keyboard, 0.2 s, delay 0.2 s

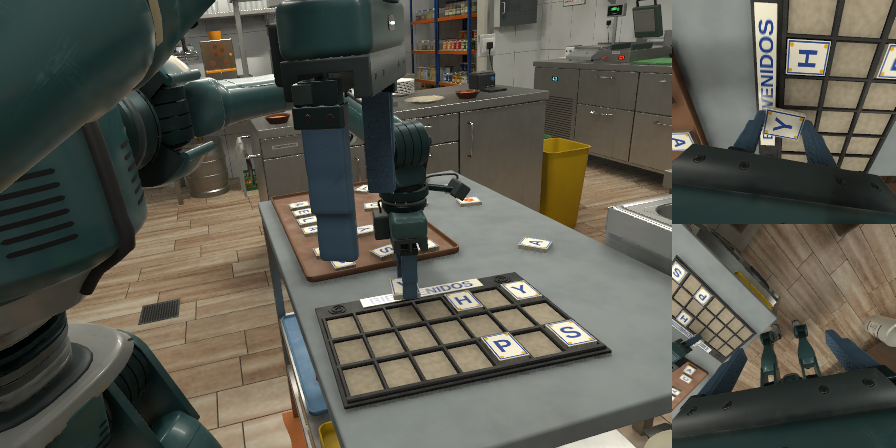R 8 102 302, 0 100 0, -28 0 -96, 110. L 75 353 656, -1 100 1, 1 1 -100, 51. Base. Camera 404, -3 36 93, 100 9 0

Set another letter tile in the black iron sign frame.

L> a1 f3 s6 q2 x10
